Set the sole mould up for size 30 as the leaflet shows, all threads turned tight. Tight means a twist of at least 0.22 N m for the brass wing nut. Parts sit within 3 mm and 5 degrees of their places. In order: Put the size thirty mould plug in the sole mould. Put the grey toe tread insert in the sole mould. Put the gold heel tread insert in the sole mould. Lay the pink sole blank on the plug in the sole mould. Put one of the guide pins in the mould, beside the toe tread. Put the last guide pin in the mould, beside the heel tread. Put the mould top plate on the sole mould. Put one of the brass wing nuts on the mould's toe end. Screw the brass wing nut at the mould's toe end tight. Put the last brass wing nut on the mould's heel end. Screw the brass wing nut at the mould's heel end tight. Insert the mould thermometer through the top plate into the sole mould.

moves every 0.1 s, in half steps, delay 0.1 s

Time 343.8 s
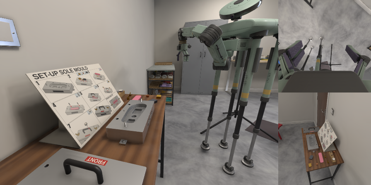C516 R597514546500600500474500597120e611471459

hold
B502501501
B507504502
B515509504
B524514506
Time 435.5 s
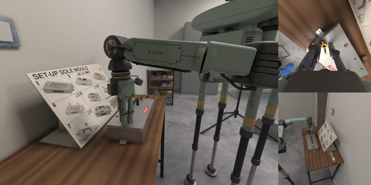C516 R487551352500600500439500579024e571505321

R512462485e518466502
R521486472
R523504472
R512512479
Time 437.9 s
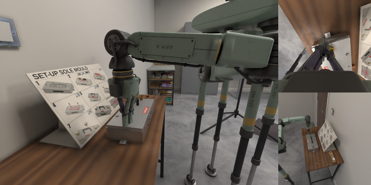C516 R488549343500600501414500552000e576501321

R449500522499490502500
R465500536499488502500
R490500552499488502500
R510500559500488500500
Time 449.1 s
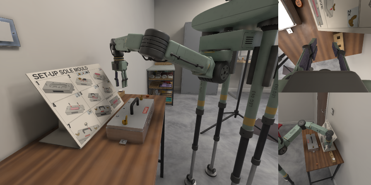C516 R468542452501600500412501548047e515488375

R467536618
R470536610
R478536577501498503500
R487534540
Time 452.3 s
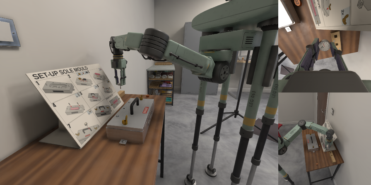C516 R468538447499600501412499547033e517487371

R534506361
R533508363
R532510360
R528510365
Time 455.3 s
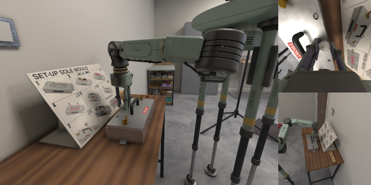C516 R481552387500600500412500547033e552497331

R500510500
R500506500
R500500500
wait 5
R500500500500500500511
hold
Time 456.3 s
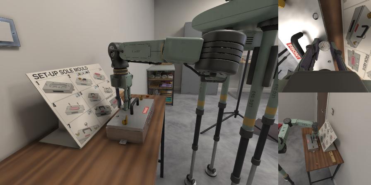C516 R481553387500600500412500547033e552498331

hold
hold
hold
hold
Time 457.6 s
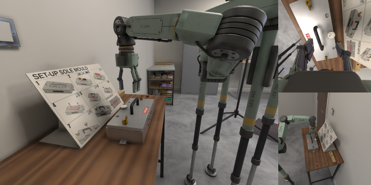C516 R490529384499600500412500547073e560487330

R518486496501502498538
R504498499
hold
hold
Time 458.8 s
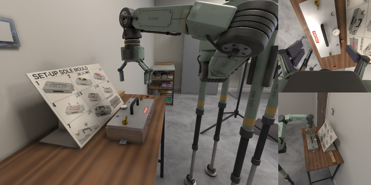C516 R495524383500600500412500548120e564485329

hold
hold
hold
hold
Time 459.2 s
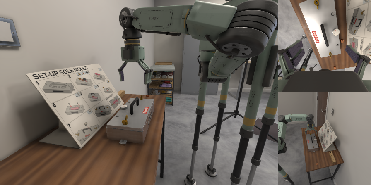C516 R495524383500600500412500548120e564485329

done
